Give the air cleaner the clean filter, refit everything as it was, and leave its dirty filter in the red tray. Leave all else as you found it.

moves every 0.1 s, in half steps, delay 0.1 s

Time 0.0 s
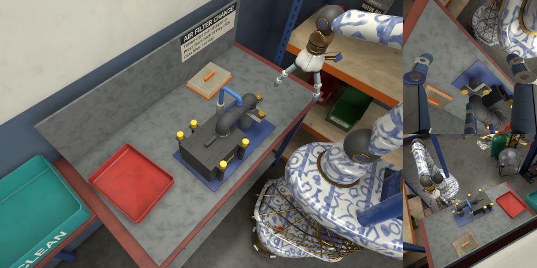C558 R592667408500600501452500412142t500418647i571541647m429541647e642589346

hold
R500492500t500506500i495497500m505497500
R500482500t500512500i490494500m510494500
R500482500t500511500i490494500m510494500
R500490500t500509499i491495499m509495499
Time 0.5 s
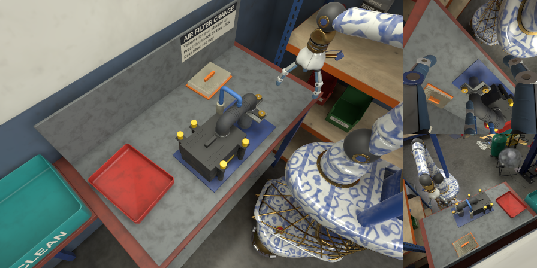C558 R592664408500600501452501412126t500429647i562536647m438536647e643589346

Rt500506500i491495500m509495500
Rt500505500i490495500m510495500
Rt500506500i490494500m510494500
Rt500507500i490494500m510494500
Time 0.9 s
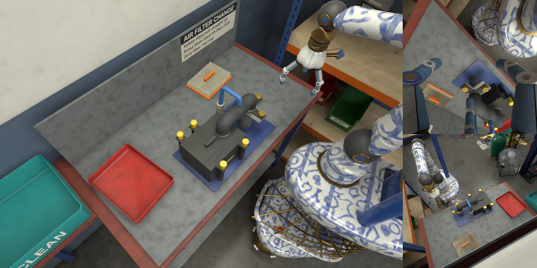C558 R592664408500600501452500412105t500436647i551530647m449530647e643589346

R500494500t500508500i490494500m510494500e500492500
R500480500t500508500i490494500m510494500e500480500
R500466500t500508500i490494500m510494500e500466500
R500454500t500508500i490494500m510494500e500460500
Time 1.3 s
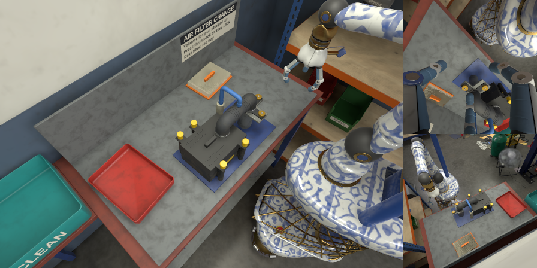C558 R592660408500600501452500412081t500446647i539523647m461523647e643585346

R500446500t500509500i489494500m511494500e502458499
R500452500t500510500i489494500m511494500e500458500
R500458500t500512500i491495500m509495500e500458500
R500458500t500512500i495497500m505497500e500458500
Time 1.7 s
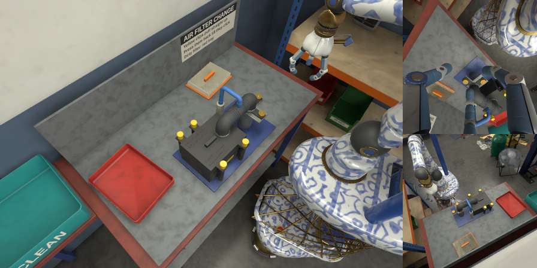C558 R592649408500600501452500412054t500458647i527516647m473516647e643576345

R500460500t500512500i497498500m503498500e500458500
R500460500t500503499i495497498m505497498e500458500
R500458500t500512496i482490492m518490492e500458500
R500460500t500503500i500499500m500499500e498458501
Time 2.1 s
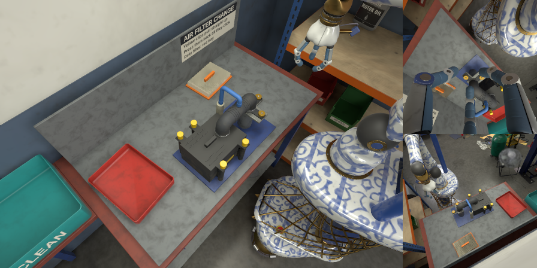C558 R592640408500600501452500412036t500468646i520512645m480512645e643566345

R500470500t500503501i504502502m496502502e498458501
R498486501t500498502e498474501
R500496500t500501500
Rt500501500
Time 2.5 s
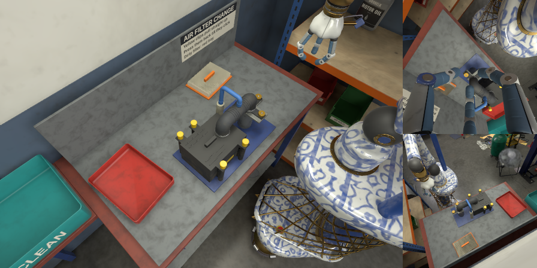C558 R592636408500600501452500412039t500471646i523513647m477513647e643561346

hold
hold
hold
B501504497
B502512491
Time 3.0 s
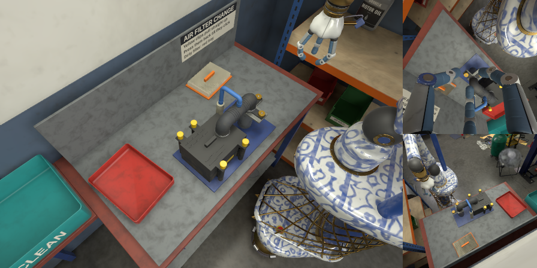C558 R592636408500600501452500412039t500472646i524513647m476513647e643561345

B504523483
B507533475
B509541469
R497500499 B510547465
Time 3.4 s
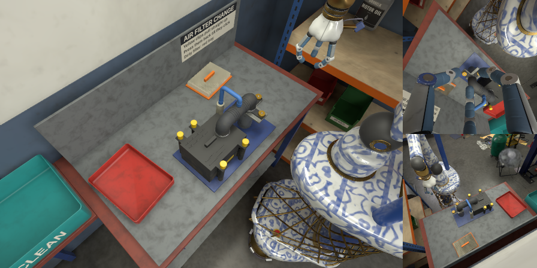C558 R589636402500600501446500416039t500472646i524513647m476513647e634561335

B510551462
B511551461
B510548464
B509545467
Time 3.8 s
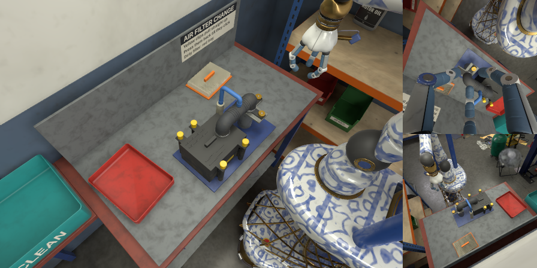C558 R581636392500600501437501422039t500472646i524513647m476513647e619561320

B508539471
B507531477
B504520484
B501509493
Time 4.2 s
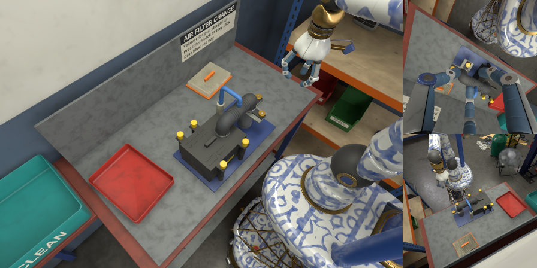C558 R575636385500600501431501428039t500472646i524513647m476513647e608561311

hold
hold
hold
hold
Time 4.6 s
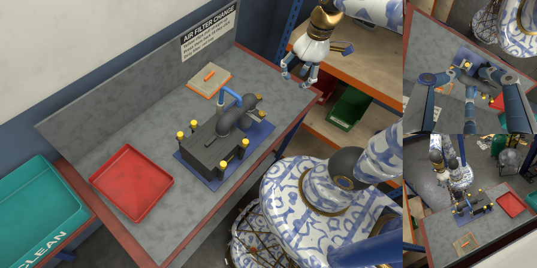C558 R575636385500600501431500428039t500472646i524513647m476513647e608561311

hold
hold
R500500500500502500500
R497500500500506500500
